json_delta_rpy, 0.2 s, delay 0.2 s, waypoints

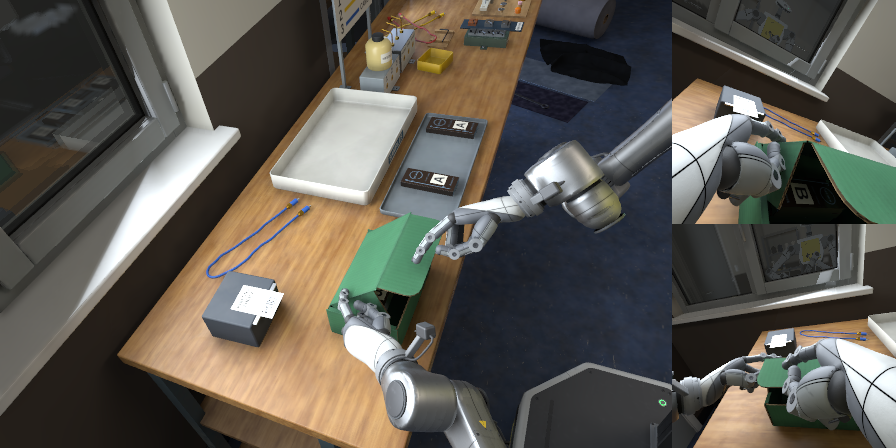R 448 100 989, 11 71 -70, 99 -15 0, 0, tips 27 85 102, 31 118 131, 5 43 70, -11 41 63. L 569 156 907, 7 -88 -47, -100 -7 0, 0, tips 27 -85 102, 31 -119 131, 5 -43 70, -11 -41 64. Base. Camera 363 619 1644, 35 -61 -71, -92 -38 -12

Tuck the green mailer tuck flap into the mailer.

{"right": {"position": {"x": -7.0, "y": 11.3, "z": -24.3}, "rotation": {"roll": 1.8, "pitch": 0.1, "yaw": 0.6}, "thumb": {"thumb_x": 0.1, "thumb_y": -0.1, "thumb_z": 0.2}, "index": {"index_x": -0.4, "index_y": -0.6, "index_z": 0.3}, "middle": {"middle_x": 0.6, "middle_y": -0.4, "middle_z": -0.5}, "ring": {"ring_x": 0.0, "ring_y": -0.5, "ring_z": 0.1}}, "left": {"position": {"x": 0.2, "y": -0.9, "z": -0.4}, "rotation": {"roll": 0.1, "pitch": 0.2, "yaw": 0.1}, "thumb": {"thumb_x": -0.3, "thumb_y": 0.1, "thumb_z": 0.0}, "index": {"index_x": -2.1, "index_y": 2.4, "index_z": 1.4}, "middle": {"middle_x": 0.2, "middle_y": 0.1, "middle_z": -0.6}, "ring": {"ring_x": 0.0, "ring_y": 0.0, "ring_z": -0.1}}, "base": {"forward": -0.1, "left": 0.4, "turn_left": 0.0}}
